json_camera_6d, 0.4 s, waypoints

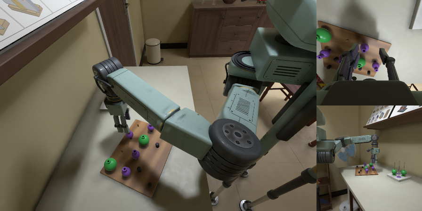R -135 71 606, 4 69 72, 11 -72 68, 55. Base. Camera 583, -4 -69 -72
{"arm": {"position": [-0.135, 0.071, 0.606], "rotation": [-0.993, -0.054, 0.102, 0.110, -0.723, 0.682], "gripper": 0.055}, "base": [0.000, 0.000, 0.000]}

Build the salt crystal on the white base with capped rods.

{"arm": {"position": [-0.128, 0.091, 0.603], "rotation": [-0.993, -0.050, 0.106, 0.110, -0.721, 0.684], "gripper": 0.055}, "base": [0.000, 0.000, 0.000]}
